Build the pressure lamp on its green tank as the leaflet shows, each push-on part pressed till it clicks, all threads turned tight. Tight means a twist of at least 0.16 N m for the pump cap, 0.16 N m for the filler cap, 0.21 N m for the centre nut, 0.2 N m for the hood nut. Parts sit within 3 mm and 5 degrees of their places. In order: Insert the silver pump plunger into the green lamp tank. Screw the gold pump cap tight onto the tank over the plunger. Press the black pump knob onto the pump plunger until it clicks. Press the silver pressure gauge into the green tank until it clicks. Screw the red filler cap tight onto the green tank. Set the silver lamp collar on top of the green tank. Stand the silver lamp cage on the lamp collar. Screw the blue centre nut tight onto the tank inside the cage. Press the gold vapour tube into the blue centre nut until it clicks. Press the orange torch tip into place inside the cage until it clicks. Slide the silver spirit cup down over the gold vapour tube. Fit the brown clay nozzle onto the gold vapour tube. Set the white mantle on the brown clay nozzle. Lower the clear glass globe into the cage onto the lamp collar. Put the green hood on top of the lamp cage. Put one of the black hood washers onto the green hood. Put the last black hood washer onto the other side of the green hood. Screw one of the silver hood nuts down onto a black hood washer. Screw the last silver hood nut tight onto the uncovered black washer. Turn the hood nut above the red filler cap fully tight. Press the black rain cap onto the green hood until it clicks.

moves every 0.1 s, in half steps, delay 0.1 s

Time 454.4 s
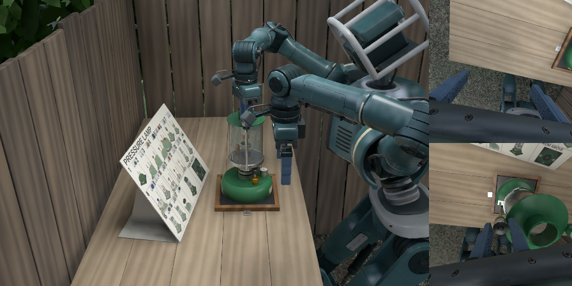C527 R518645570499600501462498592029e545599639 L535637488500600500506500600110e588589435

R500500500501388498500e489520501
R500500500501390498500
R500500500500388500500
R500502500498388499500e493518500
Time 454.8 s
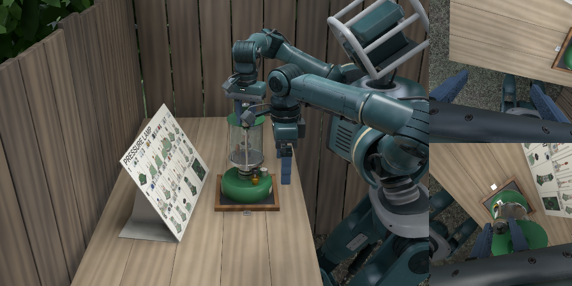C527 R518645570499600501406499534029e542604640 L535637488500600500506500600110e588589435

R500500500501390498500e500500500
R500500500501390498500
R500500500500388500500e503494500
R500502500498388499500
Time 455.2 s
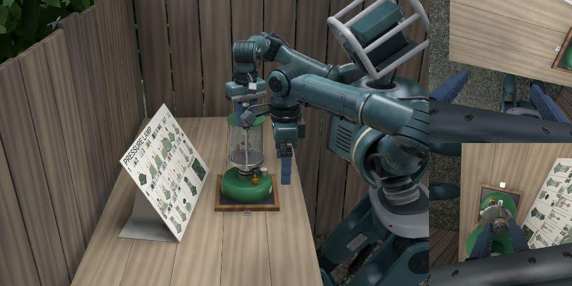C527 R518645570499600501411500454029e541607640 L535637488500600500506500600110e588589435

R500498500501388498500e498502499
R500500500501388498500e501496498
R500500500500388500500
R500500500500388500500e502496501
